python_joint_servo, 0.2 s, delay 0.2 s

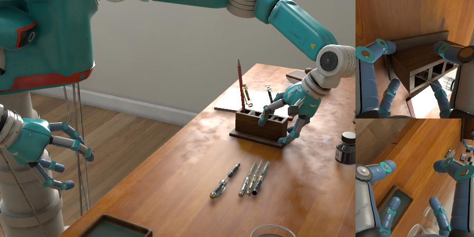R joints 64 19 -62 88 87 -54 12, 405 122 102, -14 72 -68, 61 60 52, 71, tips 0 -42 123, 42 0 123, 0 42 123, -42 0 123. L joints 25 82 -42 65 -71 100 -108, 285 597 41, -41 -38 -83, 6 -92 40, 72, tips 0 42 123, 42 0 123, 0 -43 123, -44 0 123. Torso joints 391. Camera 1190 103 555, -87 24 -44, 28 96 -2
right.servo_j([1.120, 0.336, -1.086, 1.527, 1.524, -0.945, 0.201])
right.gripper.move(0.071)
right.move_thumb(0.000, -0.042, 0.123)
right.move_index(0.042, 0.000, 0.123)
right.move_middle(0.000, 0.042, 0.123)
right.move_ring(-0.042, 0.000, 0.123)
left.servo_j([0.443, 1.439, -0.734, 1.128, -1.238, 1.744, -1.889])
left.gripper.move(0.072)
left.move_thumb(0.000, 0.042, 0.123)
left.move_index(0.042, 0.000, 0.123)
left.move_middle(0.000, -0.043, 0.123)
left.move_ring(-0.044, 0.000, 0.123)
torso.move(0.391)

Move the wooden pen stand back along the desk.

right.move_thumb(0.000, -0.043, 0.123)
left.servo_j([0.522, 1.435, -0.736, 1.045, -1.262, 1.821, -1.922])
left.move_thumb(0.000, 0.043, 0.123)
left.move_index(0.043, 0.000, 0.123)
left.move_ring(-0.042, 0.000, 0.123)
